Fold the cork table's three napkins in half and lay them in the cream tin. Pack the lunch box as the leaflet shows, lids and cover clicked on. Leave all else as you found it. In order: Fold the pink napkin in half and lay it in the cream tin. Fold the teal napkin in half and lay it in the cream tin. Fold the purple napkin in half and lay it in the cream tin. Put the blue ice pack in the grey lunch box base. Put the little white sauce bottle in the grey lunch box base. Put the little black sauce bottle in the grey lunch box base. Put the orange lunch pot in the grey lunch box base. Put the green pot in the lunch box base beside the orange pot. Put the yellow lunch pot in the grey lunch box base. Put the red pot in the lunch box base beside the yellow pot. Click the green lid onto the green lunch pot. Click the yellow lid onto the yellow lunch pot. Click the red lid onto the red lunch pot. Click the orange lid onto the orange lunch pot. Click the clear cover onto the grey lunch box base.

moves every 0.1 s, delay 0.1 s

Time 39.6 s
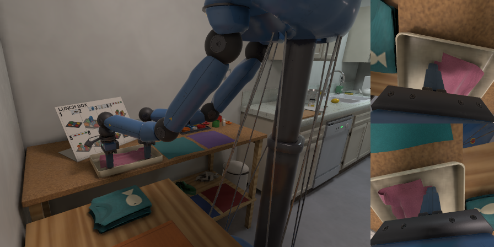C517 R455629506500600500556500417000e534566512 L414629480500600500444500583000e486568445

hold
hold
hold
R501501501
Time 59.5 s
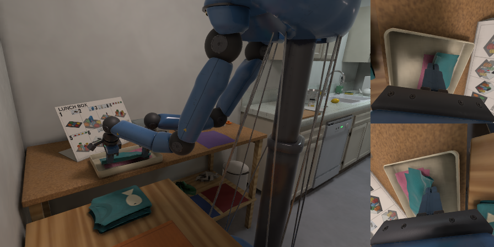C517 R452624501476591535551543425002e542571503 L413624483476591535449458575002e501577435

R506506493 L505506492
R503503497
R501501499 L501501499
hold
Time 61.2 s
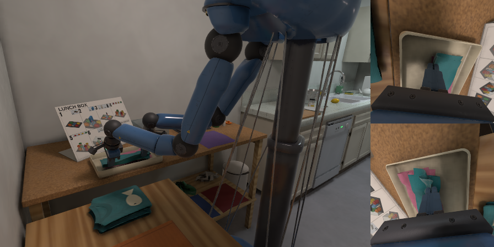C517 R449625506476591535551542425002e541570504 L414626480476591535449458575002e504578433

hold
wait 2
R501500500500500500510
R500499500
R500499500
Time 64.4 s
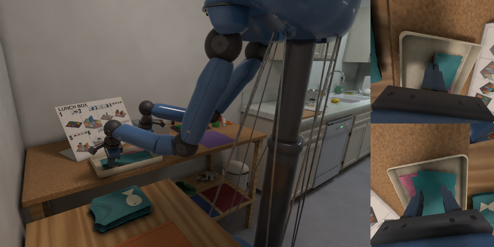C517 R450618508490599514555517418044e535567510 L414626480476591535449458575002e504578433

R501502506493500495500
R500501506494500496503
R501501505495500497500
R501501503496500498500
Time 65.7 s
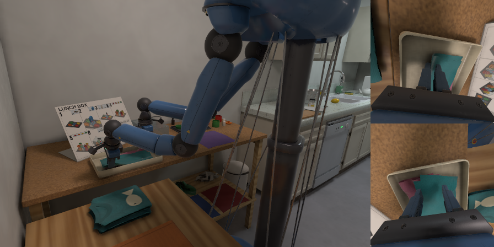C517 R451617512499600501556501417049e531564514 L414626480476591535449458575012e504578433

R503494502 L501496498
R504495502502500501500 L501494498
R503494502 L502490497499500499500
R503494501 L503485496496500497510
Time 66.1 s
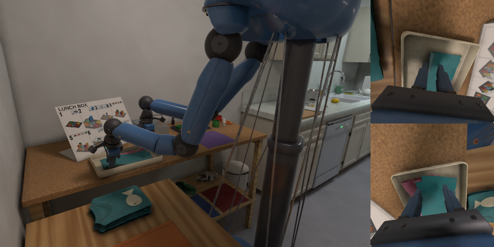C517 R453615513498600503556504417050e533566514 L415624479477591535449458575023e504578432

R503494502501500500500 L502481499492500495500
R503495502 L500479504489501493516
R503494502501500501500 L499480509487501491500
R503494503 L498482512487500491500
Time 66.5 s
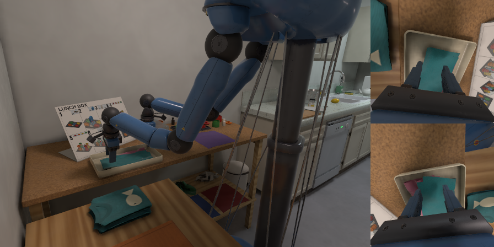C517 R454612514497600504556505417050e534566514 L415616479485596523446473580049e499576436

R503495502501500501500 L500486512488500492500
R503495502 L501490511490500494500
R502496501501500500500 L501494507494500497500
hold
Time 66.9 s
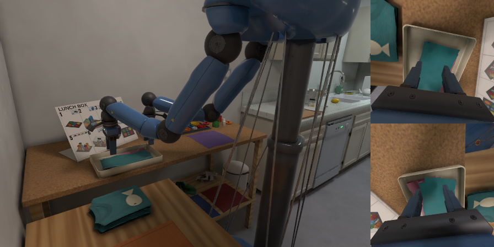C517 R455610515496600505556507417050e536568514 L415610485496600506444492583049e488569445

hold
R500500499
B500500499
B500500489
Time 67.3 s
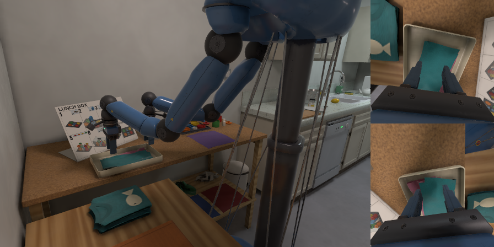C517 R455610515496600506556507418050e536567514 L415610485496600505444493583049e487569446

B500500472
B500500455
L501500501500500500500 B500500446
B500500446
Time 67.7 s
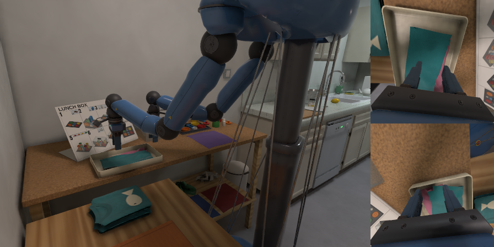C517 R461610526497600506547507412050e540567517 L419610500497600506453493588049e487569452

B500500455
B500500472
L500499498 B500500490
hold
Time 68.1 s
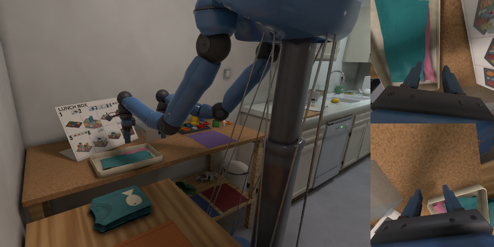C517 R470610540497600506537507407050e548567521 L425610519497600506464493593049e486569465

hold
hold
hold
R511500507500499500500 L511499506500499500500
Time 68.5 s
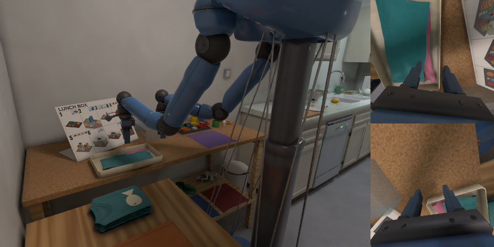C517 R469610539497600507537507407050e548567521 L424610518497600507463493593049e487569464

R521500513500498500500 L523500511500498500500
R531500518501497501500 L533500515500497500500
R538500523501497501500 L540500519500497500503
R540500525501497500500 L543500521500497500500
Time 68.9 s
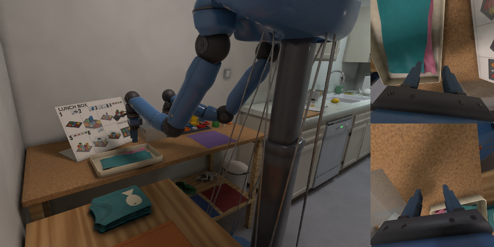C517 R480610546496600507540508409050e555571522 L435610524497600507460493591049e491571465

R540501525501496500497 L543500521500496500504
R539502525502496500500 L542501521500496500500
R539501525502497500500 L541502522500496499500
R539501524501497500500 L541501522500496499500
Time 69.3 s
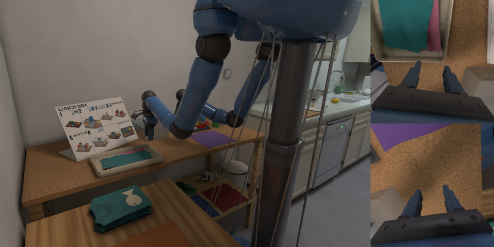C517 R498611557495599509545510411050e569577523 L455611533496600506455493589053e500573466

R538502524501496500500 L542501522500497500500
R538502525501496500500 L542502522500497500500
R538502525501497500500 L541502523500496500504
R538502524502497500500 L540502523500496499500
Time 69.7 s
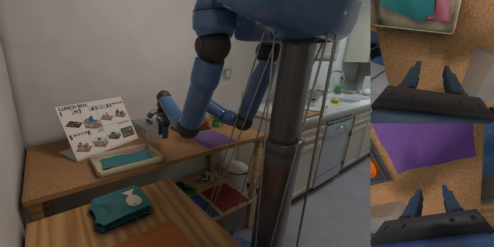C517 R515611568494599509550511414047e580580523 L473612544496600506450493586053e507574469

R538502524502496500500 L541502522500496499500
R537502524501496500500 L540501522500497500500
R537503524501497500500 L540502523500497500500
R538504525499499499500 L542503524500498499500
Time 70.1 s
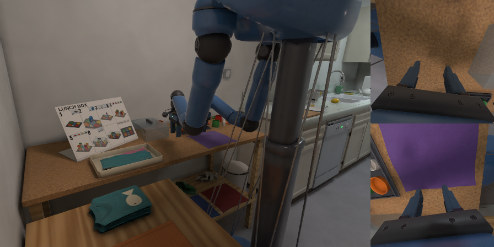C517 R531612579492599511555513417047e589582521 L491612554496600505445493583057e512572475

R540505525498500498500 L543504525499500498500
R540506526497500497500 L543506526498500498500
R539508525497500497500 L543507527498500498500
R538509524497500497500 L541508526498500498500
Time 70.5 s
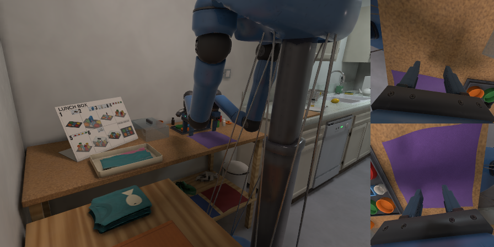C517 R549615591495600507556508417047e591582522 L510615565498600503444497583057e518568484

R536512522497500497500 L538510524
R531515518497500498500 L533515520499500499500
R525519514497500498500 L527519516499500499500
R517520510498500498500 L519520512
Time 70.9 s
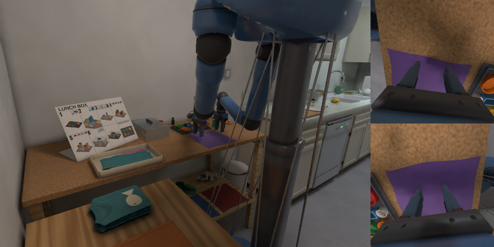C517 R564621600498600501556502417047e592582526 L526621576499600500444500583057e524559495

R509519506 L511520507
R504516502500500499500 L504516502
R501512500 L500512500
R500508500 L500509500
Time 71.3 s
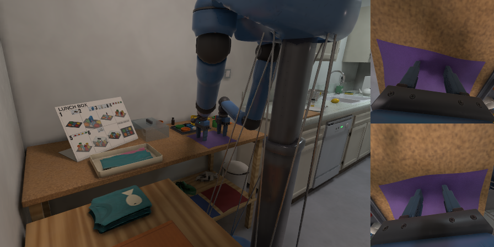C517 R568630602500600499556500417047e593581527 L530629578499600500444500583057e527554500

R500506499 L500506500
R500504500 L500503500
R500502500500500500497
hold
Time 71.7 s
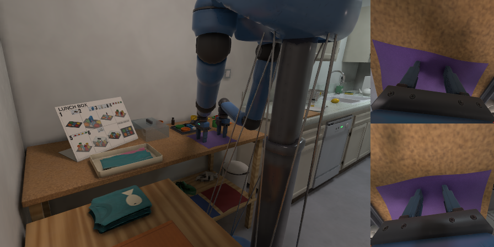C517 R568631602500600500556500417047e593581527 L530631578500600500444500583057e527553501

hold
R500502500500500500509
hold
hold
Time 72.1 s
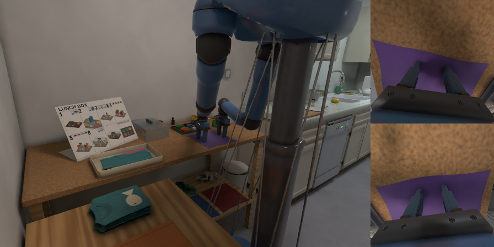C517 R568631602500600500556500417045e593581527 L530631579500600500444500583057e527553501

hold
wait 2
R500502500500500500496 L500502500500500500493
hold
hold
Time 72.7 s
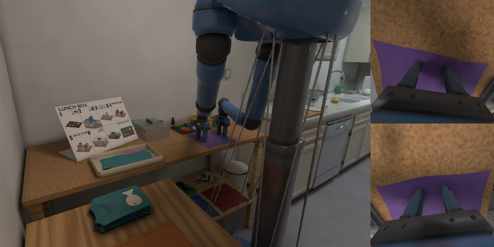C517 R568631602500600500556500417046e593581527 L530631579500600500444500583055e527553501

hold
hold
hold
R500502500500500500494 L500502500500500500492
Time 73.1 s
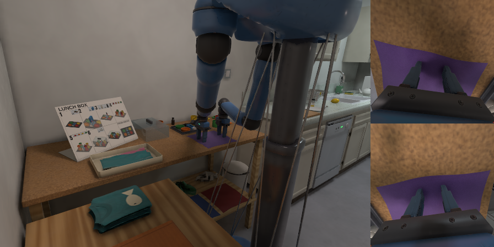C517 R568631602500600500556500417042e593581527 L530631578500600500444500583051e527553501

hold
hold
hold
R499502500500500501494 L499502500500500500492
hold
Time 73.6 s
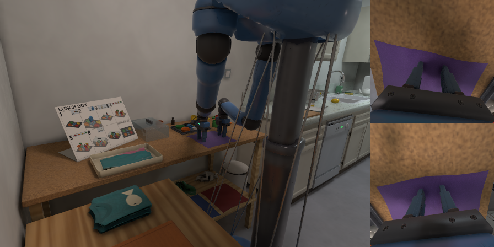C517 R568631602500600500556500417032e593581527 L530631578500600500444500583037e527553501

hold
hold
R499502501500500500493 L499502500500500500492
hold
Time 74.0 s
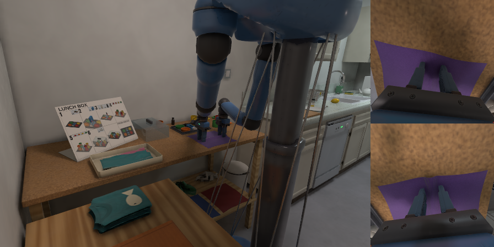C517 R568631602500600500556500417026e593581527 L530631578500600500444500583029e527553501

hold
hold
R499502501500500500493 L499502500500500500492
hold
hold
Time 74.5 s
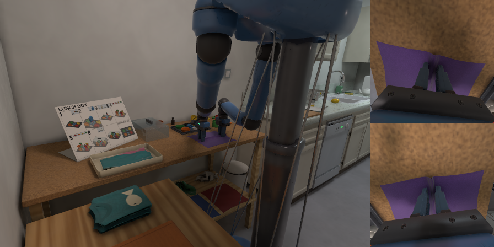C517 R568631602500600500556500417018e593581527 L530631578500600500444500583021e527553501

hold
R500502500500500501493 L499502500500500500492
hold
hold
hold
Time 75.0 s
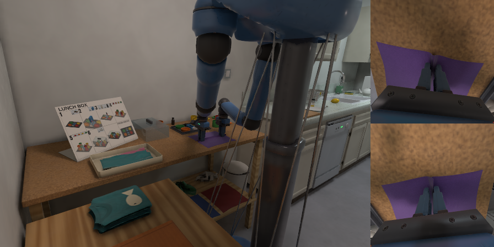C517 R568631602500600500556500417011e593581527 L530631579500600500444500583013e527553501

R499502501500500500496 L499502500499500500493
hold
R499502501500500500497 L500502500500500500504
hold
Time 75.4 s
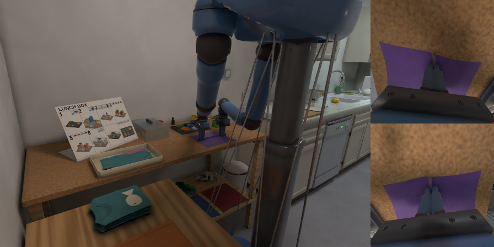C517 R568631602500600500556500417002e593581527 L530631579500600500444500583003e527552502

R500502500500500500505
R500502500500500500495 L500502500500500500495
hold
hold
hold
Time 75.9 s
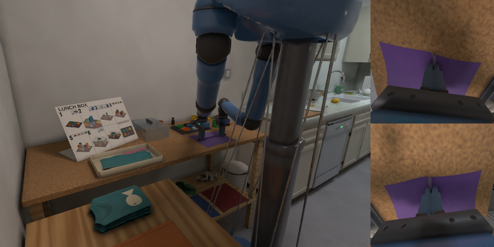C517 R568631602500600500556500417004e593581527 L530631579500600500444500583003e527553501

hold
hold
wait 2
R499496501500500501500 L500496499
R499489501501500502500 L500489499501500501500
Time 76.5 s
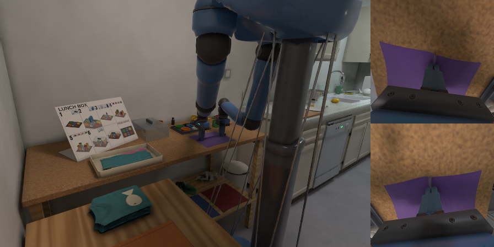C517 R568631602500600500556500417002e593581527 L530631579500600500444500583002e527553501

R498481501503500502500 L500482499503500502500
R498476500504500502500 L499476498504500502500
R497473500505500503500 L498474499505500503500
R496473501506500504500 L497474500506500505500
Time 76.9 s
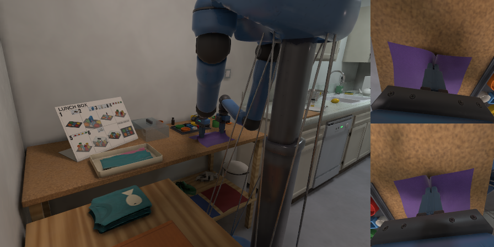C517 R567624603497600504556505417002e593582526 L530624578497600504444495583002e527558496

R494474502507500505500 L495474501507500505500
R493475502508500505500 L494475502507500505500
R493475501508500505500 L492475502507500505500
R493475501507500505500 L492474502508500505500
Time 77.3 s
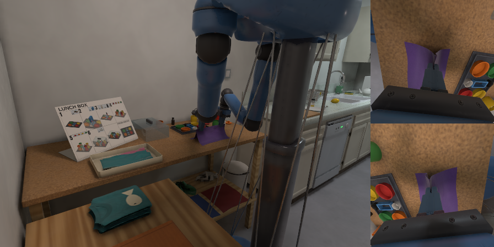C517 R564612603490598515555518419002e594582524 L528612579490598514445483582002e528562491

R491475501507500505500 L491475501508500505500
R490476501508500505500 L490476501507500506500
R489477501508500506500 L489478501507500506500
R489478502507500506500 L489479502508500505500
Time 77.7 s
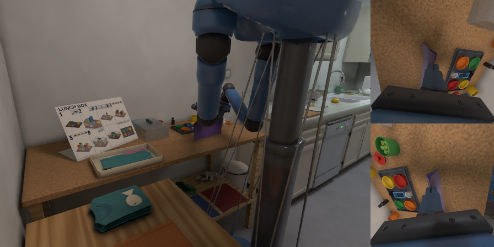C517 R561601604483595526553531421002e594582522 L524601579482595526447469579002e528565487

R491483501506500504500 L491483502506500504500
R493488500504500502500 L493488501504500503500
R496494500502500501500 L496494500
hold
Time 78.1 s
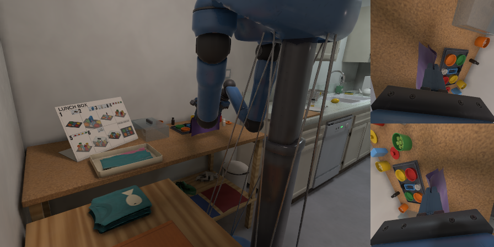C517 R557593604477591534551541425002e595582521 L520593580477591534449459575002e528567485

hold
hold
hold
hold
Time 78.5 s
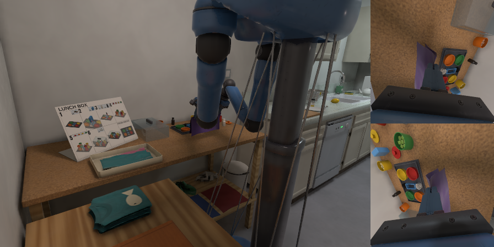C517 R556593604476591535551542425002e594582521 L520593580476591535449458575002e528567485

hold
hold
hold
hold
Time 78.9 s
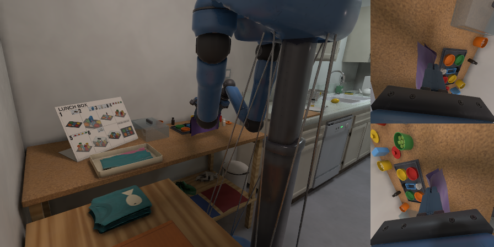C517 R556593604477591535551542425002e595582521 L520593580476591535449458575002e528567485

hold
hold
hold
hold
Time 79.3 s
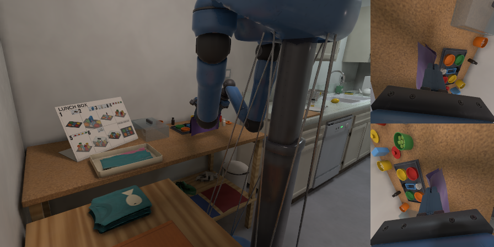C517 R556593604477591535551542425002e595582521 L520593580476591535449458575002e528567485

R491499495 L491499494
R480499488 L480498488
R469498481 L469498482
R462497477 L462499477
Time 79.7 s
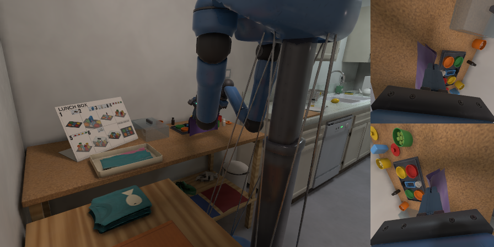C517 R552593602477591535551542425002e594582520 L516592577476591535449458575002e526569482

R459497476 L459499476
R459498477500500501500 L459498476
R460498477 L460498477
R460498477 L460498477
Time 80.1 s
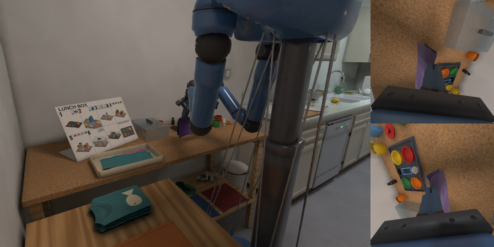C517 R535592591477591535551542425002e591582520 L498592567477591535449458575002e520573475

R459498477 L460498477
R459499477 L459499477
R459499477 L459499477
R460498477 L459498478
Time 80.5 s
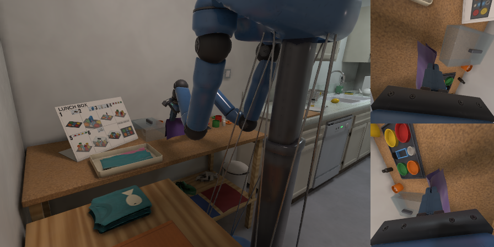C517 R517591581477591535550542425002e585581521 L480591556477591535449458575002e514575468

R460498477 L459498478
R459499478 L460499477
R459499478 L460499477
R459498477 L459499477
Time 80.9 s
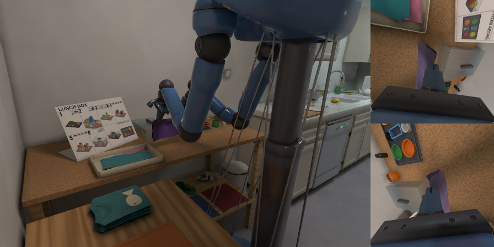C517 R498591571477591535551542425002e575579522 L462590546477591535449458575002e508576464

R459498477 L459499478
R459499478 L459499479
R459499479 L458499479
R458499480 L458499480
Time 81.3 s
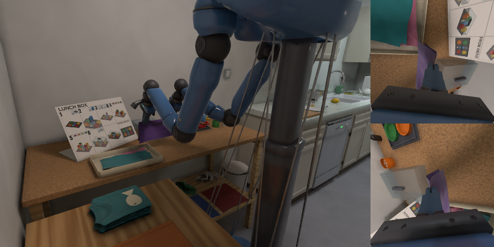C517 R480590560477591535551542425002e562575522 L444590536477591535449458575002e501575461

R457499481 L457499481
R457499481 L456500481
R456500481 L456500481
R455500482 L456500481
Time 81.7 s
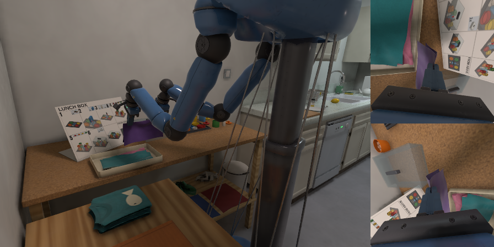C517 R461590552477591535551542425002e548567520 L424590527477591535449458575002e492573460

R456501482 L456501482
R458502483 L457502483
R460506485 L460506485
R464510487 L465510486
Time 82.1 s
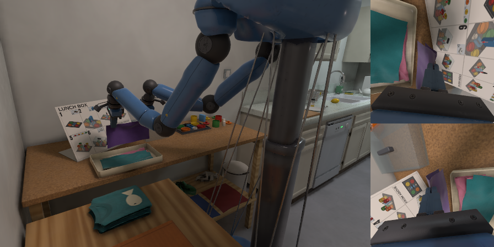C517 R441591543477591535551542425002e533555517 L405591519477591535449459575002e481568460

R473513490 L474513490
R483514495 L483514495
R492510498 L493509498
L499502499
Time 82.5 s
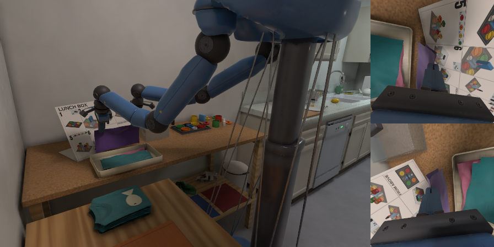C517 R429597539477591535551542425002e523543515 L392597514477591534449459575002e475564459

L501499500
hold
hold
hold
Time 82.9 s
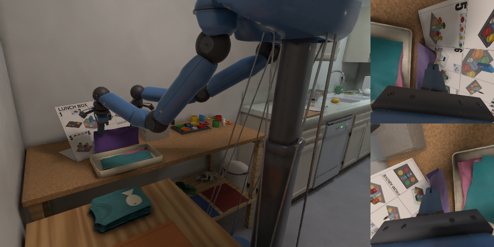C517 R428598539476591535551542425002e522542515 L392597514476591534449458575002e475564459

hold
hold
hold
R501500500 L501500499
R502504498 L502504497
